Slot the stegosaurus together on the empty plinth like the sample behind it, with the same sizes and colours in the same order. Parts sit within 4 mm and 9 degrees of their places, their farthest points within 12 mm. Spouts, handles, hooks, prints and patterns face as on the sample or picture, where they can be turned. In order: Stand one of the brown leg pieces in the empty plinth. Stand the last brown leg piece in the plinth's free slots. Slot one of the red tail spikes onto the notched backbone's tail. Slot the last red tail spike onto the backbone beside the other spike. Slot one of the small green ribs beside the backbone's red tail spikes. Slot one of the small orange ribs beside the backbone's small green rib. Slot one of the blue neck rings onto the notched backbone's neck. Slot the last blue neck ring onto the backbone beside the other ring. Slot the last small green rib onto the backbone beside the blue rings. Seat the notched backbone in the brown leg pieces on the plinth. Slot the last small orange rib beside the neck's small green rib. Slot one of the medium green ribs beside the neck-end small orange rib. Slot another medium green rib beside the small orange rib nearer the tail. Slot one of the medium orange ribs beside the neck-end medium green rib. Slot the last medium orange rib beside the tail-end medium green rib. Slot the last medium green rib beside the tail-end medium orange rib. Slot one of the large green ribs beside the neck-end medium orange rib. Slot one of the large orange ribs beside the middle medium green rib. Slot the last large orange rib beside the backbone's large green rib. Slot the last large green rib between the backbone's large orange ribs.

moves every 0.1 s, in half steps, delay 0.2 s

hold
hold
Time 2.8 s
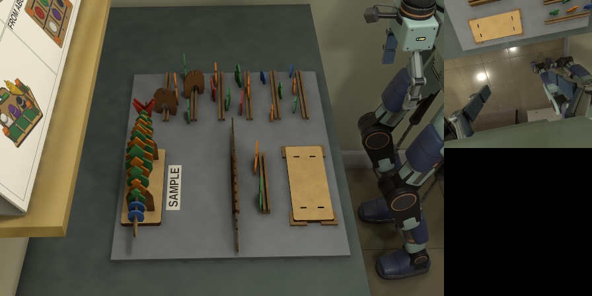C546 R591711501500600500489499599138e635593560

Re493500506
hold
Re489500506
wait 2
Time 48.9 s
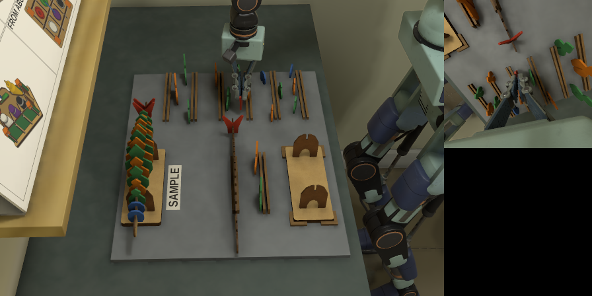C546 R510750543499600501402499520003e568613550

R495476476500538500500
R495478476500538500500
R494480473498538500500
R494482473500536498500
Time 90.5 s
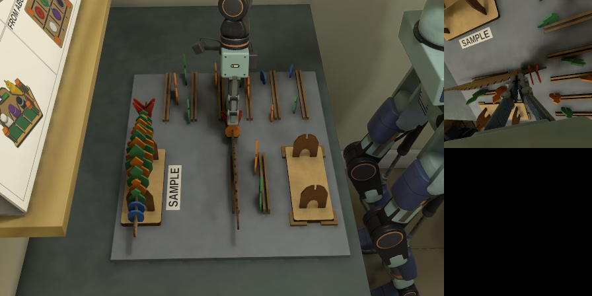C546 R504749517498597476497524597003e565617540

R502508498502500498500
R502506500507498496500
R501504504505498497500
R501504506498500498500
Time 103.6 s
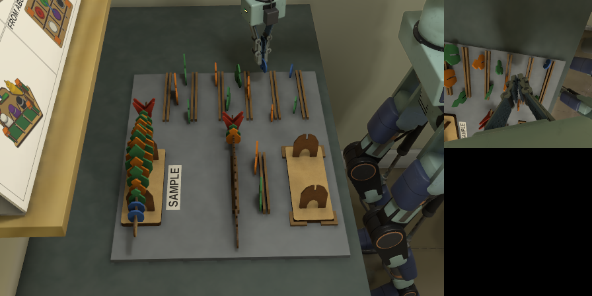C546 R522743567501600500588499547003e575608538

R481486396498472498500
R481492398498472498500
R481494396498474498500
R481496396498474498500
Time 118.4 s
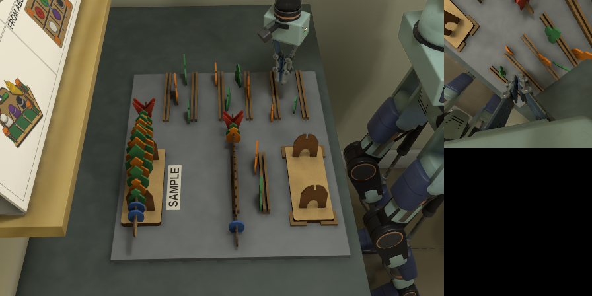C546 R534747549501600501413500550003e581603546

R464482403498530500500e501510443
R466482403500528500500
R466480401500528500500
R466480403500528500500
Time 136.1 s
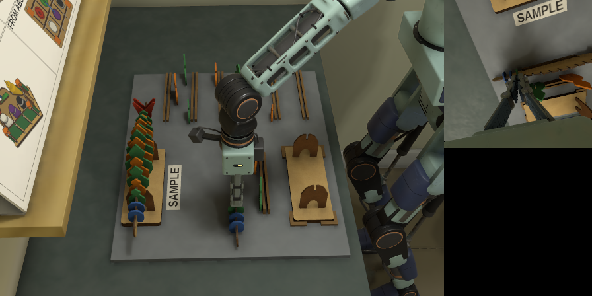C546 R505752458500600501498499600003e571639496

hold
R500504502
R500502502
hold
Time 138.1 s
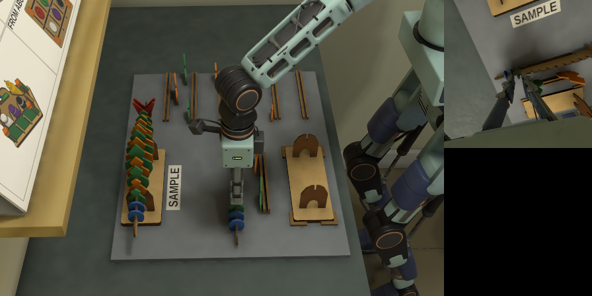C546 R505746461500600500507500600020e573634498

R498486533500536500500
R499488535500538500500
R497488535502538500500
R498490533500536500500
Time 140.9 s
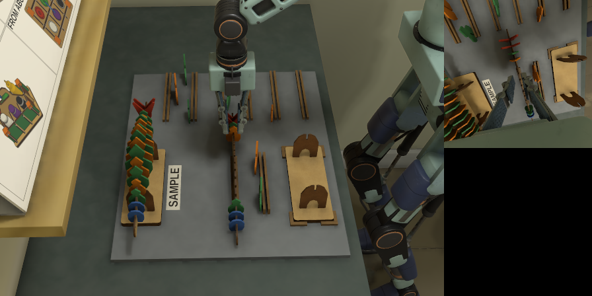C546 R504742503502600500600498502020e576624505

R502556502
R502554502
R500542500
R500528500
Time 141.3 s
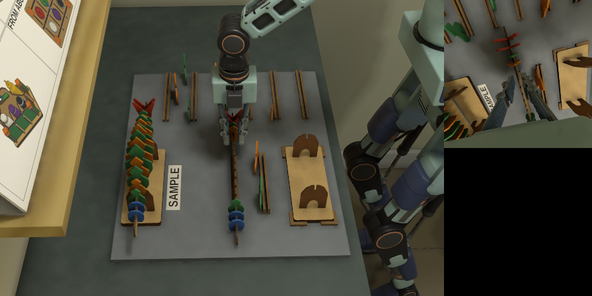C546 R505753503501600500600499502020e573628504

R500514500
hold
hold
hold
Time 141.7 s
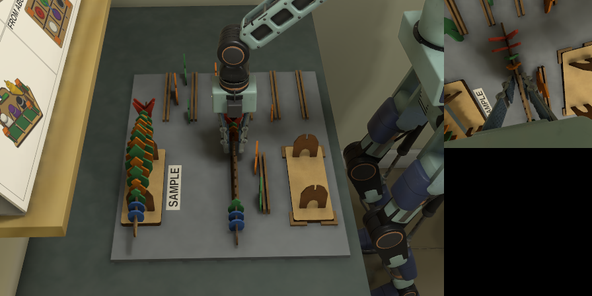C546 R505757503501600500600499502020e571631503

R500498500500500500480
hold
R500500500
hold
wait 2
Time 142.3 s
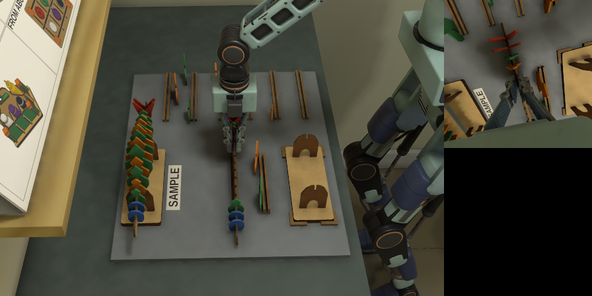C546 R505757503501600500600499502004e571630503

R500492500
R500478500
R502452500
R508424500498500500500
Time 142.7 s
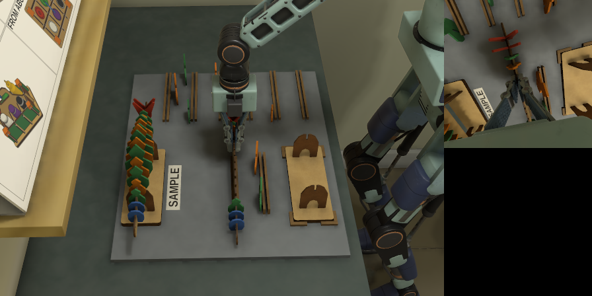C546 R505755503501600500600499502003e572629504

R522408500496500499500
R545408499494500499500
R567422499494500499500
R587444497494498499500
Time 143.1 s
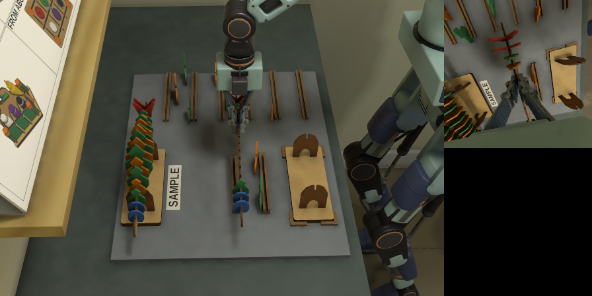C546 R510737503500600497600500502003e582617508

R599468496495498497500
R606486497495500497500
R606500497493500497500
R598510499e551470529
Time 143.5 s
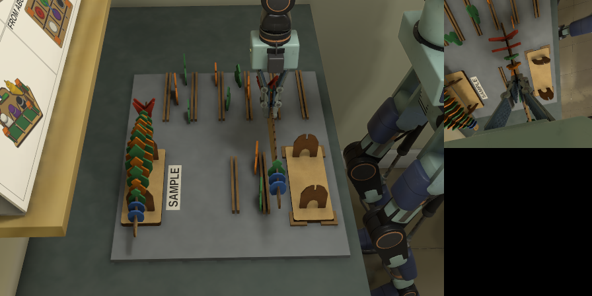C546 R531728503500600492600500503003e598603516

R573520498498500498500e533484514
R538526498498500498500e506498499
R514524499e493504493
hold
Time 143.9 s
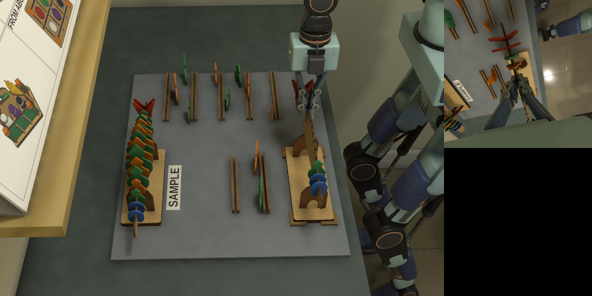C546 R547732502500599489600500503003e605598520

hold
hold
hold
hold
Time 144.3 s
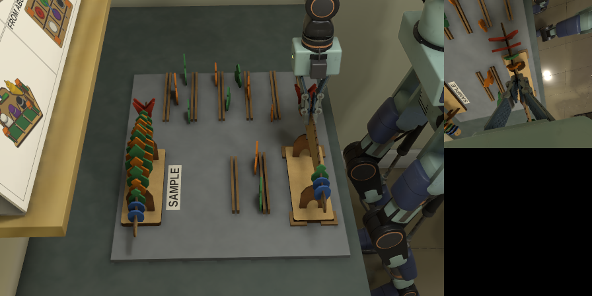C546 R547734502501599489600499503003e604599519

R500502500
R502506498
R502508498
R500510500
R500510500
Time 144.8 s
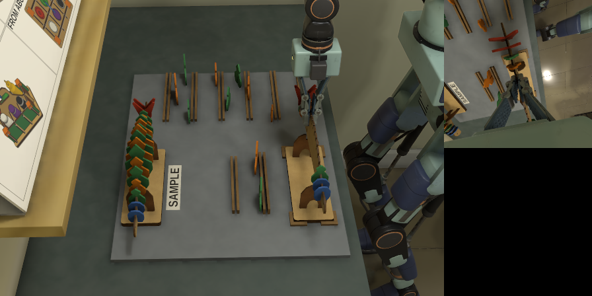C546 R547735502501599489600499503003e604599519

R500512500
R500514500
R500514500
R500514502
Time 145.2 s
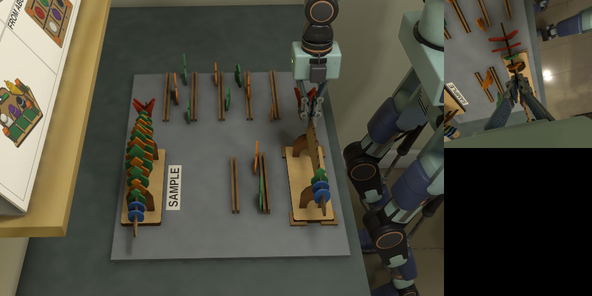C546 R547737502501599489600499503003e602600518

R500514502
R500514502
R500514502
hold
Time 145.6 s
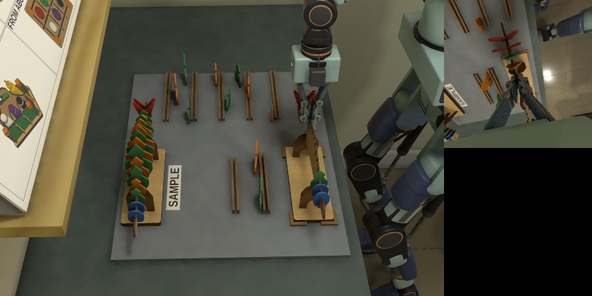C546 R547739502501599489600499503003e601601517

hold
R500510502502500500500
R500512502
R500514502
R500516500
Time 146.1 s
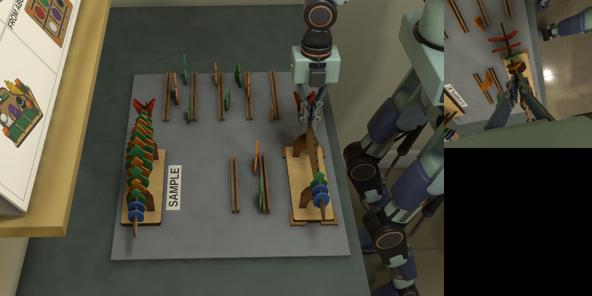C546 R547739502501599489600500503004e601601517

R500512500500500502500
hold
hold
hold
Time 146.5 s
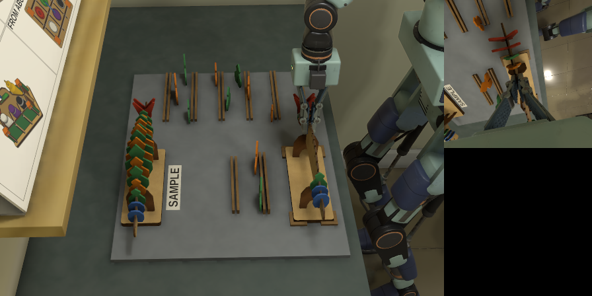C546 R547741502500599488600501503004e600602517

R500506500502500500500
R500502500504500501500
R502500498506500501500
R502500498511500502500
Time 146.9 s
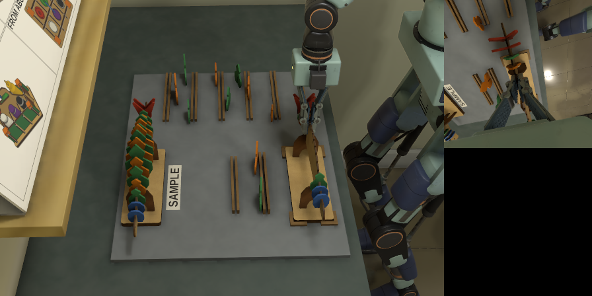C546 R547741502500599489600501503003e601602516

R499500496515500501500
R499502496515500501500
R500502498512500500500
hold
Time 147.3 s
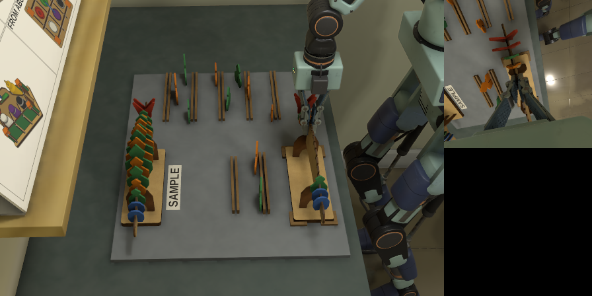C546 R547741501499600498600501502004e604603511

R500502500
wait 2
R500500502502500500500
R498500502506500499500
R498500502510500500500
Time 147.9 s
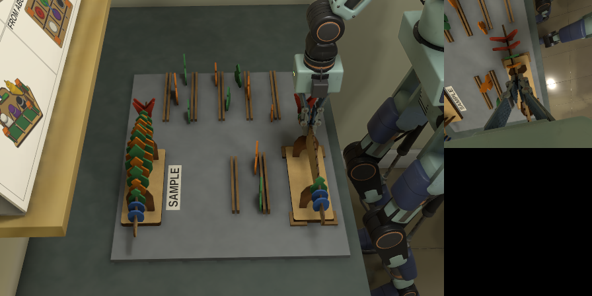C546 R547741501499600501600501503003e604604509

R500502498512500500500
R500502498510498500500
hold
hold
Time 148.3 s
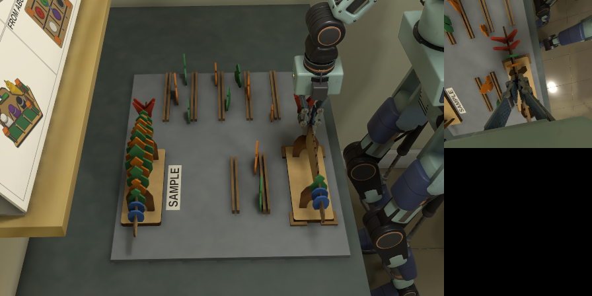C546 R547741501500600507600500503004e606606504

R500502500502500500514
hold
hold
hold
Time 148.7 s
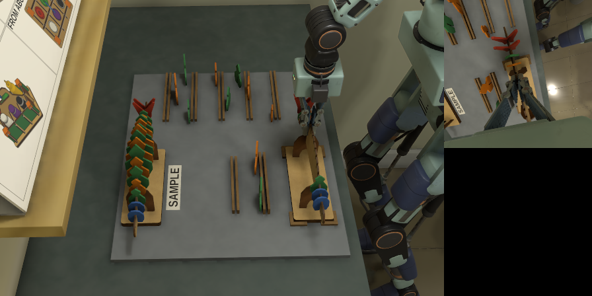C546 R547741501500600509600500503009e606607504

R500496500
R500486500
R500470500
R500448500
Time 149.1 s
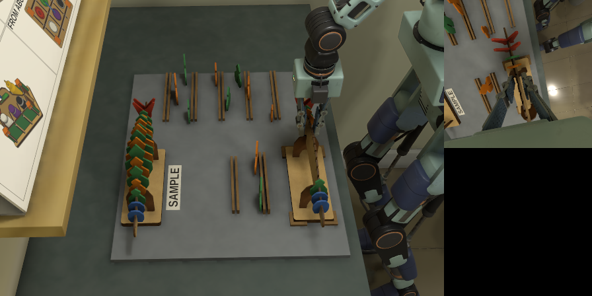C546 R547740501500600510600500503020e607606504

R499430496498500500500
R502430477496500499500
R503442456492500500500
R501456426487500498500
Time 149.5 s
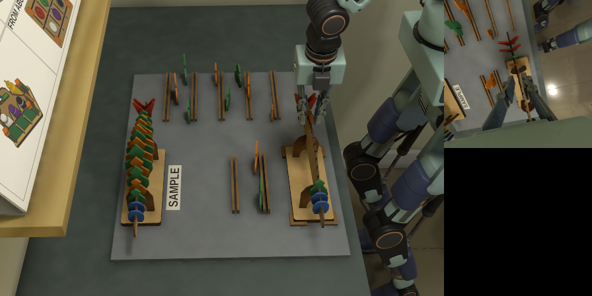C546 R547728500499600508600500503020e613600511

R502466408485500499500
R503482404485500499500
R503496412485500499500
R501512443489500498500
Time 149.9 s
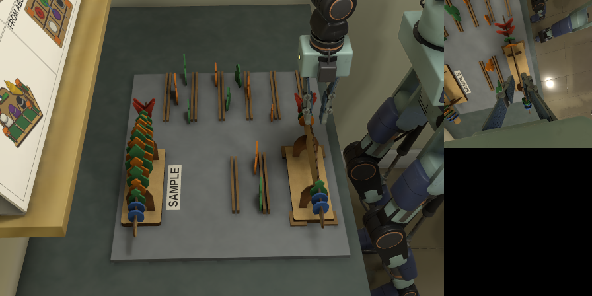C546 R547719483500600499600500503020e614600512

R500520471
R500514490
R500504498498500500500
hold
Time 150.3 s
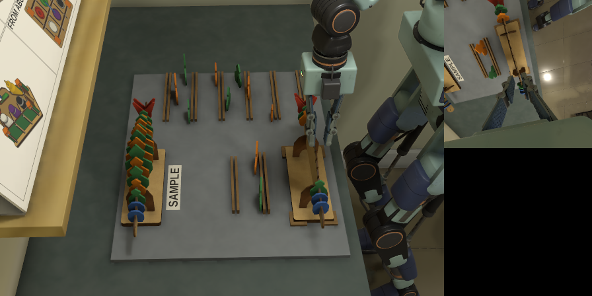C546 R548721473501600494600499503020e613602508

hold
R499510496502500500500
R500524492504500501500
R500540490508500500500
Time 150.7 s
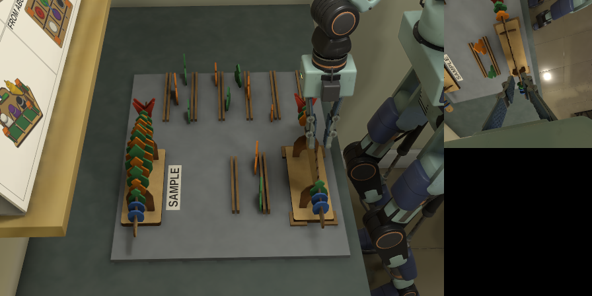C546 R548721472501600493600499503020e612602508

R500550490512500500500
R499556494508500500500e493534455
R499554496
R498542500
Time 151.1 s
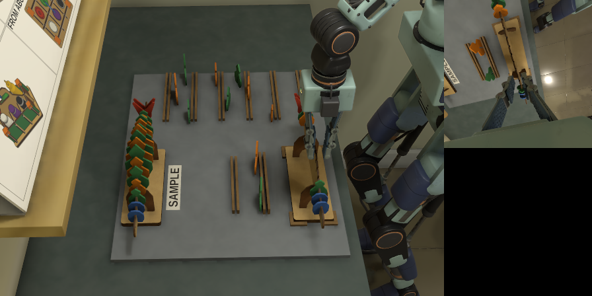C546 R548731470501600500600499503020e611609499

R498528502
R500514500
R500504500
hold
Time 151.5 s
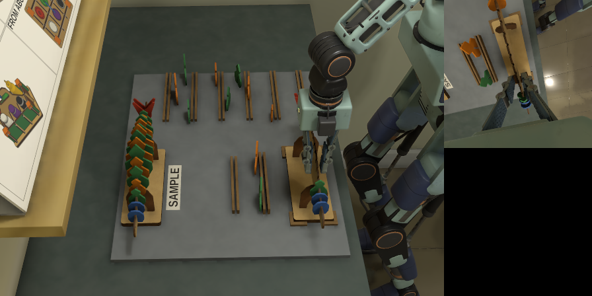C546 R547739470501600500600499503020e609612496

hold
R500498500500500500480
hold
hold
hold
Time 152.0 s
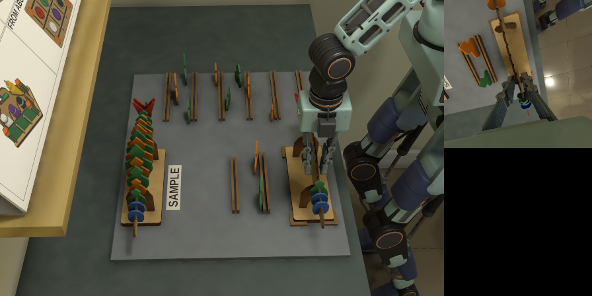C546 R547739470501600500600499503018e609612496

hold
hold
hold
hold
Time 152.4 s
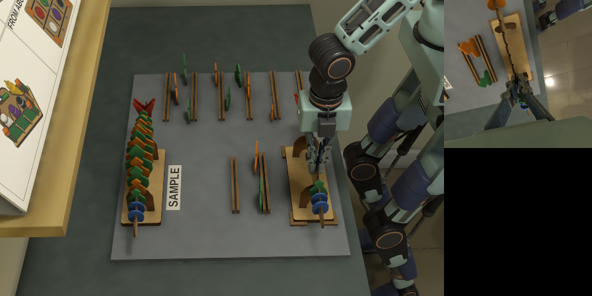C546 R547739470501600500600499503003e609612496

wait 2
R500500502
R501500506
R499502506500500502500
R499506504502502502500
R499510504506500501500
R500514502
